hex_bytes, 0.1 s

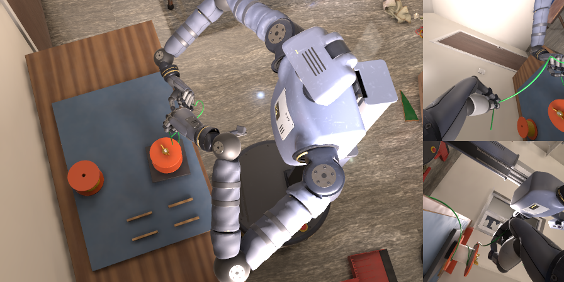R -97 1432 658, -22 17 -96, 97 -10 -24, 0, tips 17 41 106, 20 50 108, 6 45 63, -10 43 56, -22 42 51. L -103 1166 494, -62 79 3, 42 36 -84, 0, tips 16 -44 125, 24 -51 126, 7 -48 126, -10 -43 56, -22 -42 51. Base. Camera 2355, 1 93 36, 100 -1 0

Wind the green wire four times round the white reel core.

7DC6E9861882830836FF08008008008008008008008008008008008008008008007BF7DB834800800800FFF800800800800800800800800800800800800800800800800800800
